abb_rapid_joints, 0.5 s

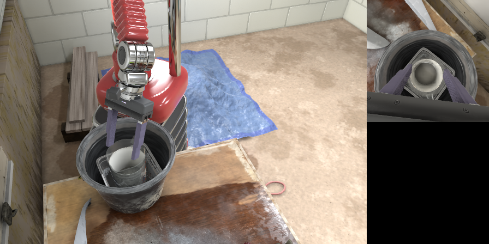R joints -34 7 121 -24 39 -119, 477 221 221, 36 -7 -93, -17 -98 0, 82. Camera 987 608 917, -67 -26 -69, -37 93 1
MoveAbsJ [-33.7,7.0,120.7,-24.1,38.9,-119.2], vmax, fine, tool0;
g_MoveTo 82.4;

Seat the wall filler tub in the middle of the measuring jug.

MoveAbsJ [-44.3,-4.3,128.0,-50.0,42.8,-91.8], vmax, fine, tool0;
g_MoveTo 127.9;
